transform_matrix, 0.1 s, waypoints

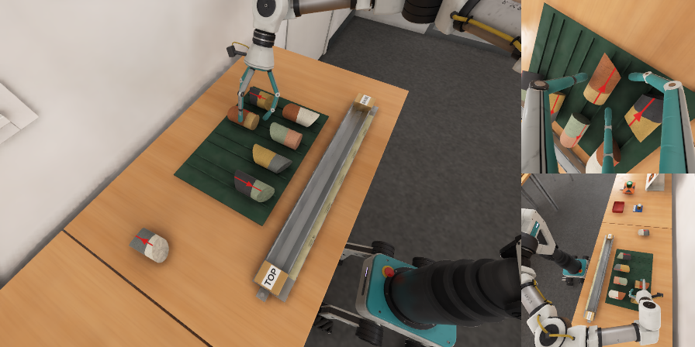R 727 -241 25, 6 42 -90, -12 -90 -43, 90, tips 0 -52 199, 45 26 200, -44 26 200. Base. Camera 473 249 584, 21 -46 -86, -92 -39 -1
matrix: 0.991 -0.120 0.055 0.727 -0.132 -0.897 0.423 -0.241 -0.001 -0.426 -0.905 0.025; gripper: 0.090; thumb: 0.000 -0.052 0.199; index: 0.045 0.026 0.200; middle: -0.044 0.026 0.200
base: 0.000 0.000 0.000

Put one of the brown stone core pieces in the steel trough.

matrix: 0.989 -0.132 0.062 0.728 -0.146 -0.892 0.427 -0.239 -0.001 -0.432 -0.902 0.020; gripper: 0.091; middle: -0.044 0.026 0.199
